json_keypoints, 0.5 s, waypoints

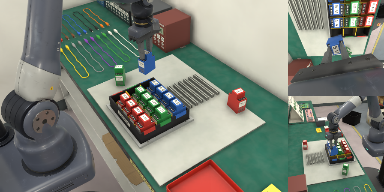R 503 173 191, 0 0 -100, -96 -27 0, 27. Base. Camera 81 -622 756, 34 68 -65, 86 -50 -7
{"arm": {"points": [502.3, 172.0, 311.4, 525.5, 179.0, 191.5, 479.9, 166.2, 191.3]}, "base": [0.0, 0.0, 0.000]}

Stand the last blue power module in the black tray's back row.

{"arm": {"points": [496.1, 152.8, 305.7, 506.2, 152.9, 185.7, 486.3, 152.3, 185.7]}, "base": [0.6, -0.4, 0.000]}
